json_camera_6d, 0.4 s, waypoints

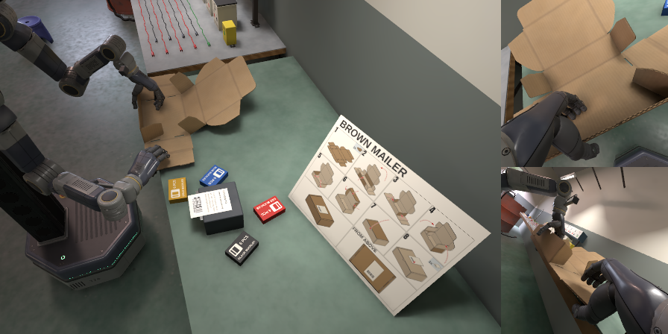R -316 -15 1081, 23 -3 97, 24 -97 -8, 47, tips 15 16 124, 21 78 126, 4 78 125, -12 78 122, -28 80 109. L -400 -235 1253, -21 80 56, -92 4 -39, 66, tips 15 -5 124, 21 -86 125, 4 -86 123, -12 -81 121, -28 -84 109. Base. Camera 838, 0 -64 -77
{"right": {"position": [-0.316, -0.015, 1.081], "rotation": [-0.942, -0.255, 0.217, 0.242, -0.967, -0.084], "gripper": 0.047, "thumb": [0.015, 0.016, 0.124], "index": [0.021, 0.078, 0.126], "middle": [0.004, 0.078, 0.125], "ring": [-0.012, 0.078, 0.122], "little": [-0.028, 0.080, 0.109]}, "left": {"position": [-0.400, -0.235, 1.253], "rotation": [0.337, 0.598, -0.728, -0.919, 0.040, -0.392], "gripper": 0.066, "thumb": [0.015, -0.005, 0.124], "index": [0.021, -0.086, 0.125], "middle": [0.004, -0.086, 0.123], "ring": [-0.012, -0.081, 0.121], "little": [-0.028, -0.084, 0.109]}, "base": [0.000, 0.000, 0.000]}

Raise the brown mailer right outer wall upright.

{"right": {"position": [-0.316, -0.062, 1.048], "rotation": [-0.939, -0.261, 0.224, 0.247, -0.965, -0.085], "gripper": 0.047, "thumb": [0.015, 0.015, 0.124], "index": [0.021, 0.078, 0.126], "middle": [0.004, 0.078, 0.125], "ring": [-0.012, 0.078, 0.122], "little": [-0.028, 0.080, 0.109]}, "left": {"position": [-0.403, -0.228, 1.257], "rotation": [0.335, 0.597, -0.729, -0.913, 0.015, -0.407], "gripper": 0.065, "thumb": [0.015, -0.007, 0.124], "index": [0.021, -0.087, 0.126], "middle": [0.005, -0.087, 0.126], "ring": [-0.012, -0.082, 0.121], "little": [-0.028, -0.084, 0.109]}, "base": [0.000, 0.000, 0.000]}
